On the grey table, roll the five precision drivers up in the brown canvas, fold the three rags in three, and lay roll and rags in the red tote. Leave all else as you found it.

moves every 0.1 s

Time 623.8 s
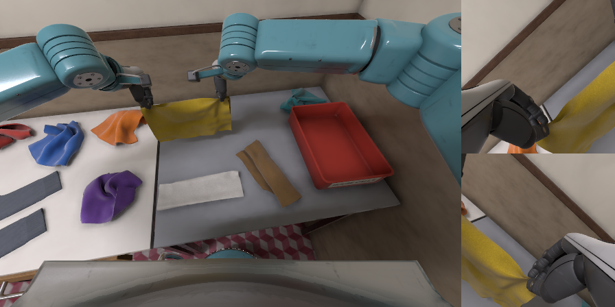C558 R496588352495600503482497598000t515541623i520555625m504556624e573535305 L445587344504600504515504401000t515458623i521445625m504445624e386550277 E500557

hold
hold
hold
hold
hold
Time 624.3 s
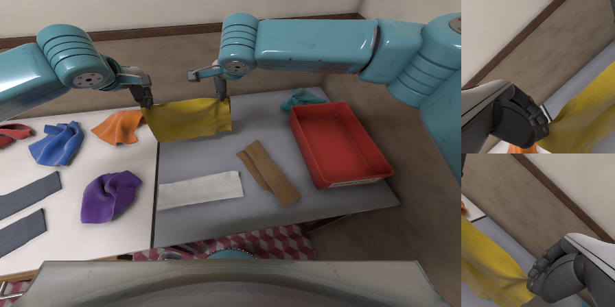C558 R496588352495600503482497598000t515541623i520555625m504556624e573535305 L445587344504600504515504401000t515458623i521445625m504445624e386550277 E500557

hold
hold
hold
hold
R500503503 L499503503
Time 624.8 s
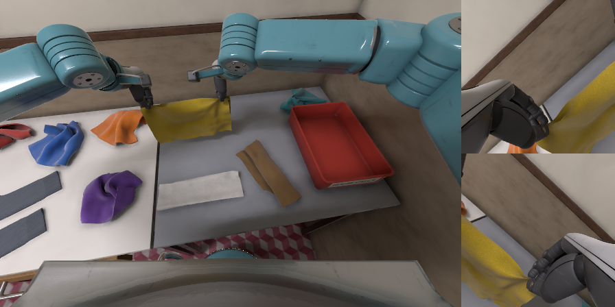C558 R496588352495600503482497598000t515541623i520555625m504556624e573535305 L445587344504600504515504401000t515458623i521445625m504445624e386550277 E500557

R499506505 L499507506
R499510507 L499510508
R499513507 L499512508
R499515505e495505501 L499514507
R499515503 L499515505
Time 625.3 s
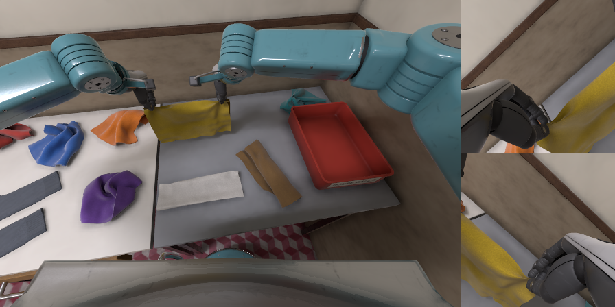C558 R495593355495600502482497598000t515541623i520555625m504556624e572538305 L444593347504600504515503401000t515458623i521445625m504445624e387552278 E500557

R500516501 L499516501
R500517498 L500516498
R501516494 L501516494
R502515491 L502516492
R502514489 L502515489
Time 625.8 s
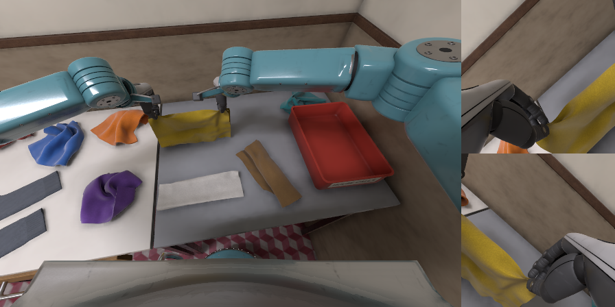C558 R496601353495600503482497598000t515541623i520555625m504556624e572543305 L445601346504600504515503401000t515458623i521445625m504445624e387556276 E500557

R502513488 L502513488
R502511487 L502511486
R502509485 L502509485
R503508484 L502508484
R503508484e505501499 L503508484
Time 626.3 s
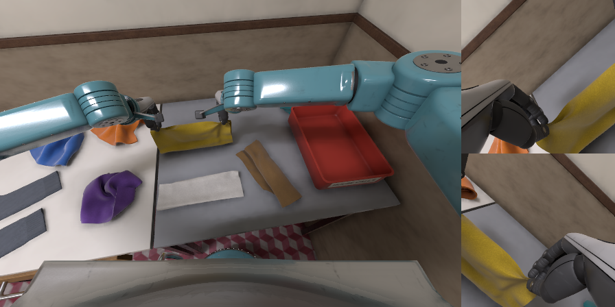C558 R497607346495600503482496598000t515541623i520555625m504556624e575546304 L446607338504600504515504401000t515458623i521445625m504445624e385559273 E500557

R502508484 L503508484
R502507484 L502507484499500500500e497500495
R503508484499500499500 L502508484e497500496
R503508484 L503508484499500500500e497501496
R503508484498500500500 L503508484
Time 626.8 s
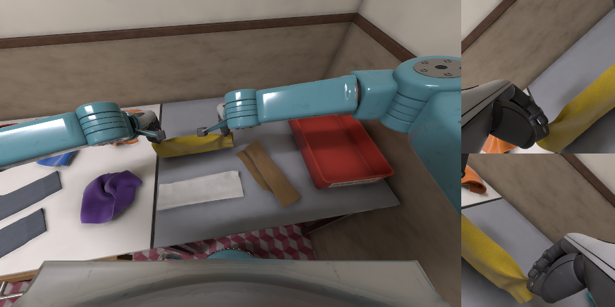C558 R498611338495600502482497598000t515541623i520555625m504556624e577548304 L447611331504600504515503401000t515458623i521445625m504445624e383560270 E500557

R502507485 L503507485499500500500
R502507484499500500500 L503507484498500499500
R503507484499500499500 L502507484
R503507484 L502507484499500500500
R503507484499500500500 L503507484
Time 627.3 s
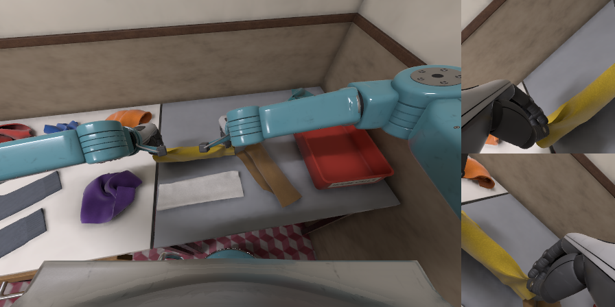C558 R500615330496600500482499598000t515541623i520555625m504556624e578551303 L448614322505600502515501401000t515458623i521445625m504445624e382562267 E500557

R503507484e502502499 L503507484499500500500
R502506484499500500500 L502506483
R502504485 L502505484
R502504486 L503504486
R502503489 L502503489
